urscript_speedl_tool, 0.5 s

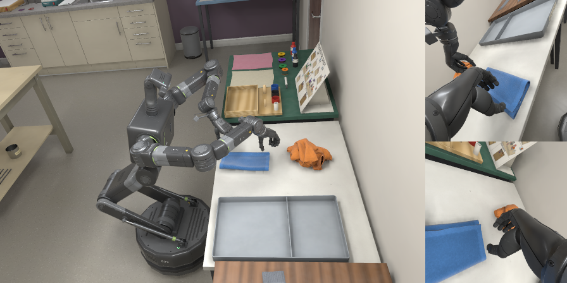R 127 1190 1448, -2 100 -4, 76 4 65, 44, tips 15 17 124, 21 77 126, 4 76 125, -12 77 122, -28 78 109. L -91 1190 1511, 3 100 -8, -71 8 70, 45, tips 15 -16 125, 21 -77 125, 4 -77 125, -12 -77 122, -28 -79 110. Base. Camera 1305, -8 61 79, 99 13 0

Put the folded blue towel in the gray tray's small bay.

speedl(in_tool([-0.035, -0.024, -0.004, -0.07, 0.04, 0.32]), a=5) # right
rq_move(136) # right
set_thumb([0.000, 0.000, 0.000]) # right
set_index([0.000, 0.000, 0.000]) # right
set_middle([0.000, 0.000, 0.000]) # right
set_ring([0.000, 0.000, 0.000]) # right
set_little([0.000, 0.000, 0.000]) # right
speedl(in_tool([0.016, -0.013, -0.005, -0.13, -0.07, -0.44]), a=5) # left
rq_move(135) # left
set_thumb([0.000, 0.000, 0.000]) # left
set_index([0.000, 0.000, 0.000]) # left
set_middle([0.000, 0.000, 0.000]) # left
set_ring([0.000, 0.000, 0.000]) # left
set_little([0.000, 0.000, 0.000]) # left
set_base([0.000, 0.000, 0.000])
